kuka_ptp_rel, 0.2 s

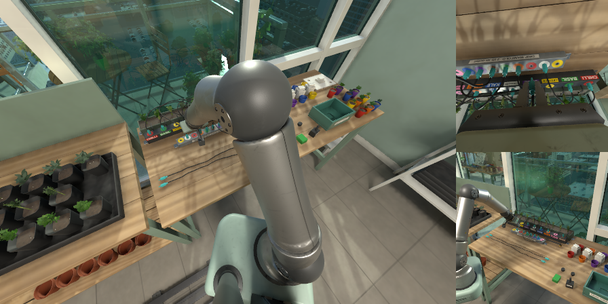R joints -53 28 -8 109 -10 8 17, 472 433 113, 45 36 -82, -63 78 0, 12. Torso joints 466. Base. Head 11 56. Camera 2 164 665, 55 11 -83, 20 -98 0

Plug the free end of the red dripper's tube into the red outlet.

PTP_REL {A1 -0.51, A2 3.90, A3 -0.66, A4 -0.73, A5 0.10, A6 -3.14, A7 0.58}
GRIP(0.2)
